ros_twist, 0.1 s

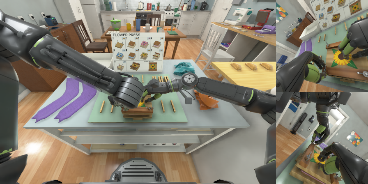R 409 -39 879, 1 50 -86, 1 86 50, 9, tips 16 36 124, 24 61 125, 6 60 126, -10 40 66, -21 39 60. L 357 62 895, 0 0 -100, -85 -52 0, 13, tips 15 -33 124, 24 -60 126, 6 -61 125, -10 -40 66, -21 -39 59. Base. Head 0 46. Camera 102 -3 1258, 70 0 -72, 0 -100 0

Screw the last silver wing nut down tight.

right_twist: {linear: {x: 0.000, y: 0.006, z: 0.000}, angular: {x: 0.00, y: 0.00, z: 0.00}}
right_gripper: {position: 0.013}
right_thumb: {thumb_x: 0.000, thumb_y: 0.000, thumb_z: 0.000}
right_index: {index_x: 0.000, index_y: 0.000, index_z: 0.000}
right_middle: {middle_x: 0.000, middle_y: 0.000, middle_z: 0.000}
right_ring: {ring_x: 0.000, ring_y: 0.000, ring_z: 0.000}
right_little: {little_x: 0.000, little_y: 0.000, little_z: 0.000}
left_twist: {linear: {x: 0.010, y: 0.005, z: -0.008}, angular: {x: -0.02, y: 0.00, z: -2.01}}
left_gripper: {position: 0.012}
left_thumb: {thumb_x: 0.000, thumb_y: 0.000, thumb_z: 0.000}
left_index: {index_x: 0.000, index_y: 0.000, index_z: 0.000}
left_middle: {middle_x: 0.000, middle_y: 0.000, middle_z: 0.000}
left_ring: {ring_x: 0.000, ring_y: 0.000, ring_z: 0.000}
left_little: {little_x: 0.000, little_y: 0.000, little_z: 0.000}
cmd_vel: {linear: {x: 0.000, y: 0.000}, angular: {z: 0.00}}
head: {pan: 0.00, tilt: 0.00}
